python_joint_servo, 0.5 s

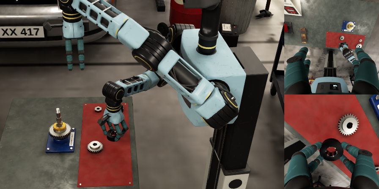R joints 6 27 -33 117 27 -106 88, 356 -158 79, 0 0 -100, 69 -72 0, 43, tips 19 -30 131, 19 30 131, -19 27 131, -19 -28 131. L joints 134 -12 -119 33 -36 108 -48, 492 -19 557, 0 0 -100, 0 -100 0, 112, tips 19 66 131, 19 -66 131, -19 -66 131, -19 66 131. Torso joints 853. Base. Camera 483 1188 1278, -14 -79 -59, -99 16 3
right.servo_j([0.111, 0.468, -0.575, 2.049, 0.468, -1.848, 1.527])
right.gripper.move(0.043)
right.move_thumb(0.019, -0.030, 0.131)
right.move_index(0.019, 0.030, 0.131)
right.move_middle(-0.019, 0.027, 0.131)
right.move_ring(-0.019, -0.028, 0.131)
left.servo_j([2.340, -0.201, -2.084, 0.577, -0.629, 1.889, -0.842])
left.gripper.move(0.112)
left.move_thumb(0.019, 0.066, 0.131)
left.move_index(0.019, -0.066, 0.131)
left.move_middle(-0.019, -0.066, 0.131)
left.move_ring(-0.019, 0.066, 0.131)
torso.move(0.853)
base.move(0.000, 0.000, 0.000)

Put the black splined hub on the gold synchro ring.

right.servo_j([0.584, 0.535, -0.618, 1.811, 0.799, -1.948, 1.580])
right.gripper.move(0.029)
right.move_thumb(0.019, -0.014, 0.127)
right.move_index(0.019, 0.004, 0.123)
right.move_middle(-0.019, 0.005, 0.124)
right.move_ring(-0.019, -0.005, 0.124)
left.servo_j([2.345, -0.195, -2.083, 0.591, -0.627, 1.884, -0.837])
